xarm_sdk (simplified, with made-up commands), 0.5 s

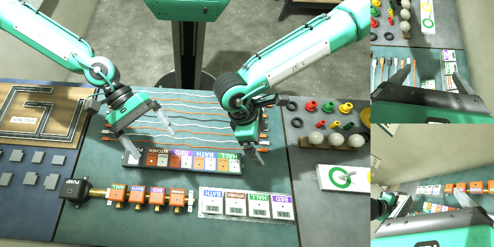R 672 -46 242, 65 61 -45, 37 -77 -52, 110. L 631 246 183, 25 54 -80, 96 -22 15, 110. Base. Camera 858 50 747, -44 -3 -90, -7 100 0
right.set_servo_cartesian([671.6, -46.4, 241.6, -131.2, -46.6, -14.1])
right.set_gripper_position(850)
left.set_servo_cartesian([631.1, 246.0, 183.1, 169.2, -35.4, 83.2])
left.set_gripper_position(850)
base.move(0.0, 0.0, 0.0)

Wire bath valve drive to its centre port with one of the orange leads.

right.set_servo_cartesian([699.6, -125.7, 193.7, -145.4, -29.4, -49.0])
left.set_servo_cartesian([631.2, 246.1, 183.0, 169.2, -35.4, 83.2])
base.move(0.1, -0.1, 0.0)
